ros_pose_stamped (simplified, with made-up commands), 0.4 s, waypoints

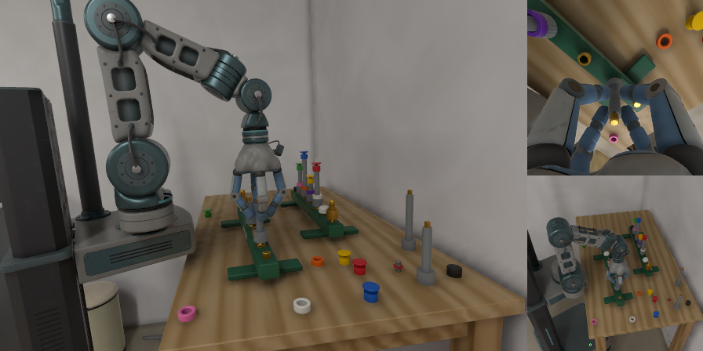R 271 -234 960, 0 0 -100, -40 -92 0, 26, tips 0 -22 157, 22 0 157, 0 23 158, -23 0 157. Base. Camera -64 -806 1150, 52 84 -16, 85 -53 -6
pose: {position: {x: 0.2714, y: -0.2336, z: 0.9602}, orientation: {x: -0.979, y: 0.202, z: 0.000, w: 0.001}}
gripper: {position: 0.0257}
thumb: {thumb_x: 0.0000, thumb_y: -0.0222, thumb_z: 0.1570}
index: {index_x: 0.0222, index_y: 0.0000, index_z: 0.1574}
middle: {middle_x: 0.0000, middle_y: 0.0225, middle_z: 0.1577}
ring: {ring_x: -0.0225, ring_y: 0.0000, ring_z: 0.1573}
base: {forward: 0.0000, left: 0.0000, turn_left: 0.000}

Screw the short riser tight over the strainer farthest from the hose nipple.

pose: {position: {x: 0.2713, y: -0.2337, z: 0.9602}, orientation: {x: -0.969, y: -0.246, z: -0.001, w: 0.001}}
gripper: {position: 0.0256}
thumb: {thumb_x: 0.0000, thumb_y: -0.0217, thumb_z: 0.1570}
index: {index_x: 0.0223, index_y: 0.0000, index_z: 0.1574}
middle: {middle_x: 0.0000, middle_y: 0.0224, middle_z: 0.1578}
ring: {ring_x: -0.0227, ring_y: 0.0000, ring_z: 0.1572}
